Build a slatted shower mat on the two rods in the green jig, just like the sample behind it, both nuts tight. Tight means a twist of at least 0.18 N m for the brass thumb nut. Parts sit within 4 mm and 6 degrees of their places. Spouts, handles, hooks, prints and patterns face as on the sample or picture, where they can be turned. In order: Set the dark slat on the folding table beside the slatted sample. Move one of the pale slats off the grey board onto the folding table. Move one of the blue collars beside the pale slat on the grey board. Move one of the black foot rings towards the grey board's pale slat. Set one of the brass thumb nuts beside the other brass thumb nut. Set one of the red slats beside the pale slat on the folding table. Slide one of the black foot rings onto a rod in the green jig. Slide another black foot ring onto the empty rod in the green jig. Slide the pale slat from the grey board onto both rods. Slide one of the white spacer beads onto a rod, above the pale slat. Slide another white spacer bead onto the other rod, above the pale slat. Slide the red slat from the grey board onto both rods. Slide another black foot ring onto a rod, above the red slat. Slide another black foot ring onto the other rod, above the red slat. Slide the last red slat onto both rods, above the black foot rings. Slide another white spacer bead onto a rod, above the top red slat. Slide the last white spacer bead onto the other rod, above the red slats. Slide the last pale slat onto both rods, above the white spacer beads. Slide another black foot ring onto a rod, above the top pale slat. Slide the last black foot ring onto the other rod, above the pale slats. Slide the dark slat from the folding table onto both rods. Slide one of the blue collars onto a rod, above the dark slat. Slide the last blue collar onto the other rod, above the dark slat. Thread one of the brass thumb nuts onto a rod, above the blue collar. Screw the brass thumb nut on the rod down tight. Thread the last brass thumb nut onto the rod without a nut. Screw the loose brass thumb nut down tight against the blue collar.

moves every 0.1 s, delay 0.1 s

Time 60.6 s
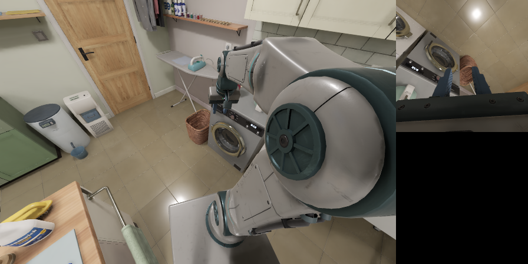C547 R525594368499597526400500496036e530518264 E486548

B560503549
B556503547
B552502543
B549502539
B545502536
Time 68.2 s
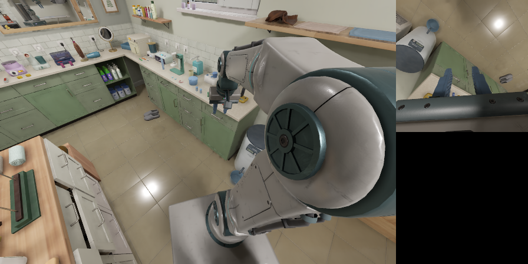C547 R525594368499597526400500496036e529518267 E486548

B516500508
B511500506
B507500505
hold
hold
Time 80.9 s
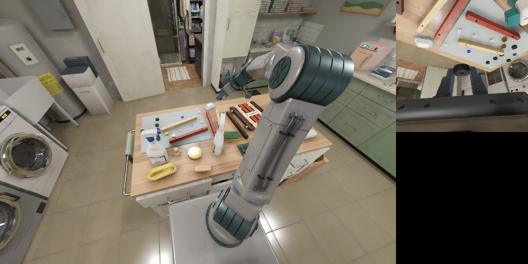C547 R533604414457582538439505421028e549527311 E486548

R546497468500503500500
R545500467500504499500
R545501466500504499500
R545501466500504499500
R545501467500504499500
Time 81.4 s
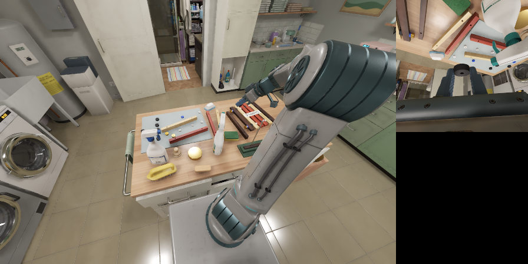C547 R557603396460582541434506425028e549523298 E486548

R544501467500503499500
R543501468499503499500
R541504470499503500500
R532509477500503500500
R519514486
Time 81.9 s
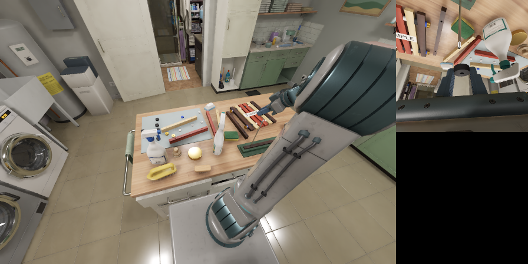C547 R580604379464582543429506429028e550522291 E486548

R507513494
R502507499
hold
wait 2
R499500500
R499502499
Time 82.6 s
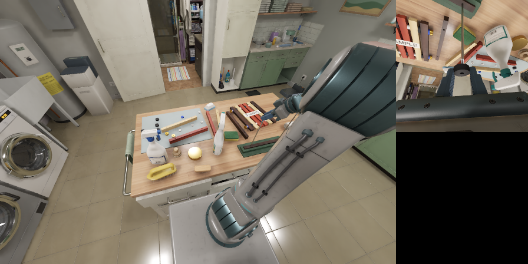C547 R583609376464582544429506430028e552522291 E486548

R499504499
R499505500
R500505500
R500505500
R499506500
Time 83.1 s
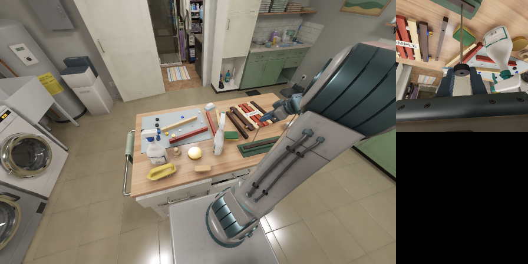C547 R583611376464582544429506430028e553522291 E486548

R499506500
R499506500
R499506500
R499504500
hold
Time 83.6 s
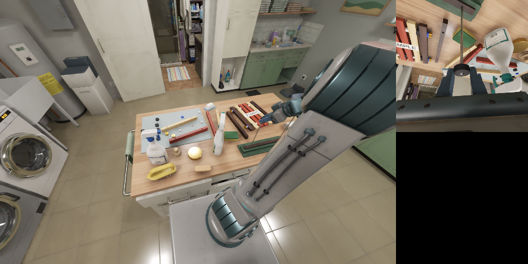C547 R583614376464582544429506430028e554523292 E486548

hold
R500510500499500502500
R500521500499500505500
R500531500499500505500
R500536500499500504500
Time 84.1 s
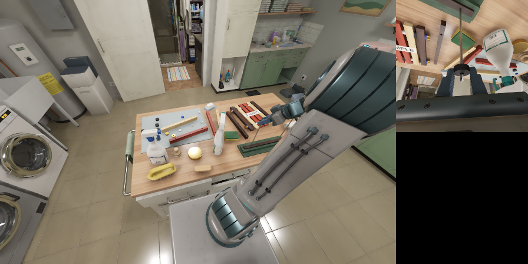C547 R583618376462582543429503430028e558524294 E486548

R500541500
R500545500
R500546500
R500545500
R500545500
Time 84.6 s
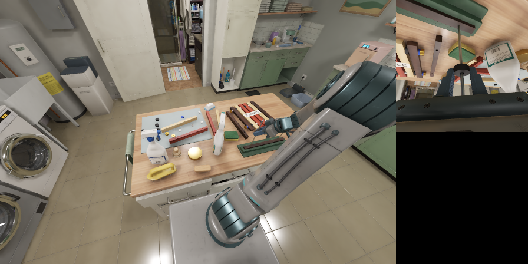C547 R583640376458580542429500430028e570532301 E486548

R500545500
R500541500
R500535500
R500525500
R500516500
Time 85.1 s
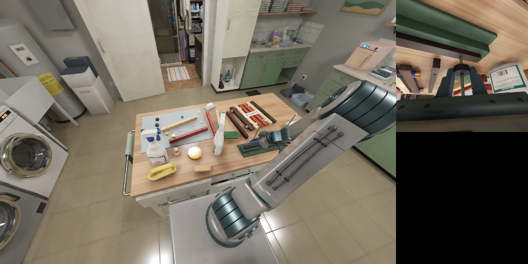C547 R583663376458581542429500430028e584543307 E486548

R499507500
R499502500
hold
hold
R500500500500500500512
hold
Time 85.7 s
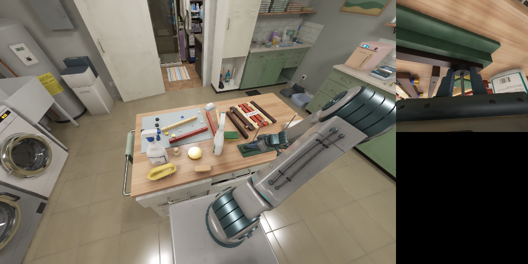C547 R583667376459581542429500430028e587546308 E486548

hold
hold
R504497496
R511492488
R513480482500498500500
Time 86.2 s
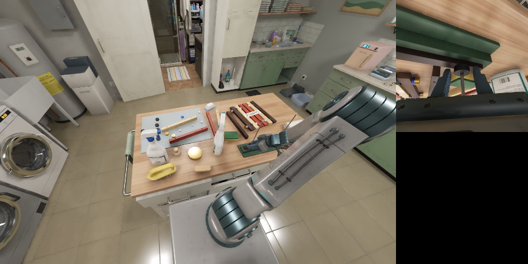C547 R584666375459581542429500430040e587546307 E486548

R509464480500494500500
R503452482500490500500
R498447484500489500500
R497445485500489500500
R496445486500488500500
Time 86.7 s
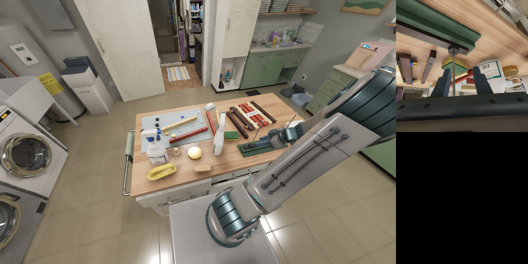C547 R587644366454581536439501421040e577535299 E486548

R493445487500487501500
R488446489499487501500
R480448492500486501500
R471452496500484500500
R462460502500484500500
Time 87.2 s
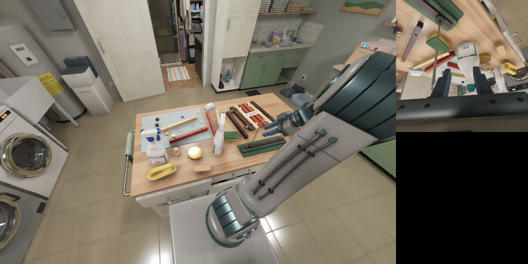C547 R580616360446581524460501409040e560525292 E486548

R454470507500484501500
R449479511500485501500
R448487515500487501500
R447494517500488500500
R446498517500488500500
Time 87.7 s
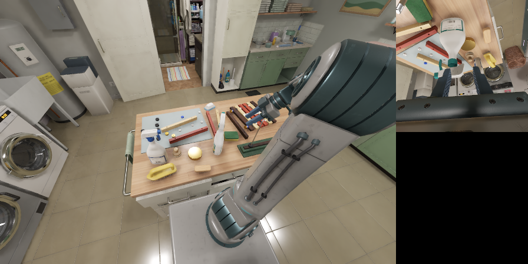C547 R555603365442581509485500401040e548521290 E486548

R446499518500488500500
R447500518500489501500
R447500518500489501500
R447500518500489500500e504505517
R447501518500489500500
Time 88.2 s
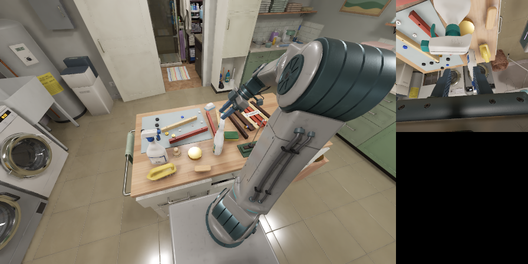C547 R526603374441581496507500400040e545522296 E486548

R448503518500489500500
R447506517500489501500
R447509517501488501500
R449513516501488500500
R450518515500488500500
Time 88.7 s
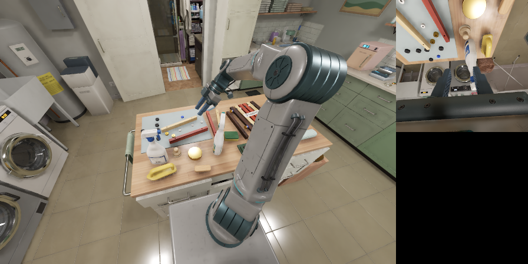C547 R498606384443581483529500404040e547527311 E486548

R451523513500488500500
R453527512501488500500
R455531511501488500500
R457534510500489501500
R460538508500489501500
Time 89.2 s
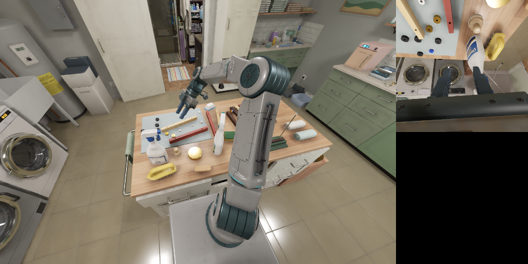C547 R472620391449581471550500413040e541539334 E486548

R462540507500489500500
R463541507501489500500
R464542507501489500500
R464542506500489500500
R464541506500489500500
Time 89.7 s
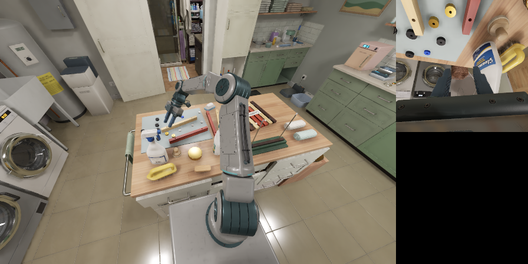C547 R452642395456581460567500426040e529558352 E486548

R464540507501489500500
R466539506501490500500
R472533505500492500500
R480523504500494500500
R489512502
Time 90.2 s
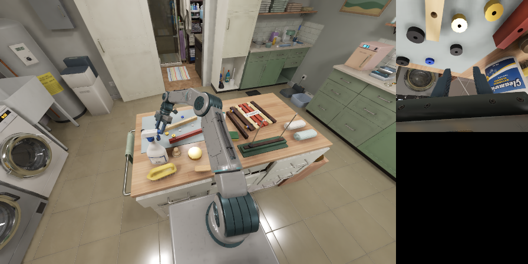C547 R435661398465581453579499439040e510582362 E486548

R496505501
hold
hold
hold
R499508498
R498516496500499500500
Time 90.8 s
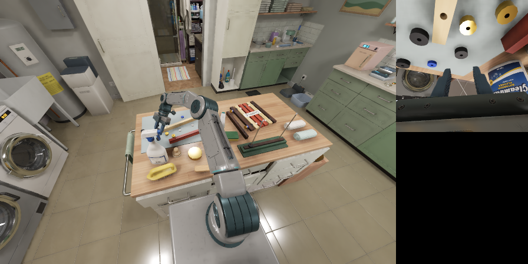C547 R433664398465581453580500440040e506586363 E486548

R497521495
R497521496
R498518496
R498515497
R499508498
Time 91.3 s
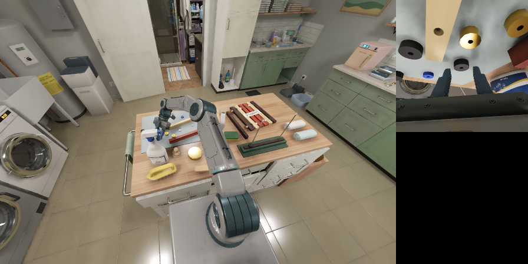C547 R432673396466581452581499441040e505591364 E486548

hold
hold
hold
R500500500500500501479
hold
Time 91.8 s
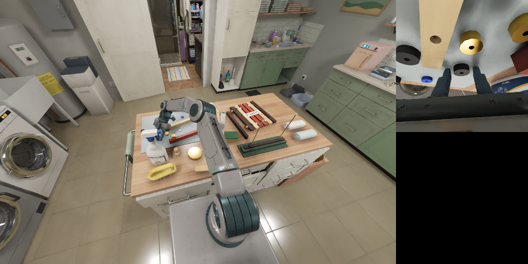C547 R431676396466581452581500441040e505592364 E486548

hold
hold
R500498500
R500488500
R502476500500501500500
R513466499500506500500
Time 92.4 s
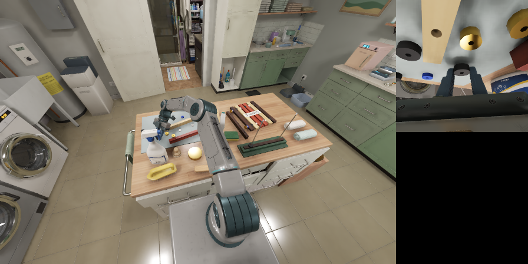C547 R431672396465581452581500441028e506591364 E486548

R526461497500511500500
R535458496500514500500
R537458495500515500500
R536459496499515500500
R537460496499515500500
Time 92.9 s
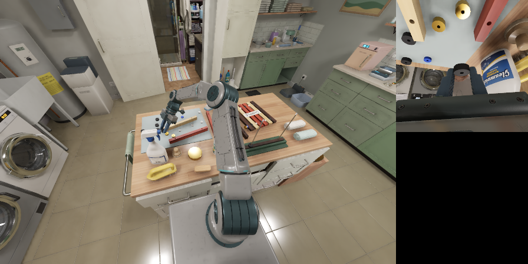C547 R446652394455581462565501424028e522568358 E486548

R537460497499515500500
R537459496500515500500
R537460496500514499500
R538460496499514499500
R539461496499514500500
